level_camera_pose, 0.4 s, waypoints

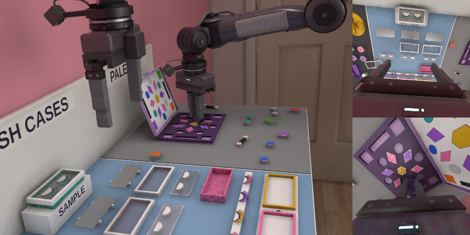R 33 364 1000, 0 100 0, -67 0 75, 18. L -100 183 566, 0 100 0, 29 0 96, 110. Base. Camera 391, -2 35 94, 100 7 0
R508591500500600500433500575018 L475546392500600500529500596110 B500500500

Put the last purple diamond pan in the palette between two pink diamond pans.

R508593500500600500433500575012
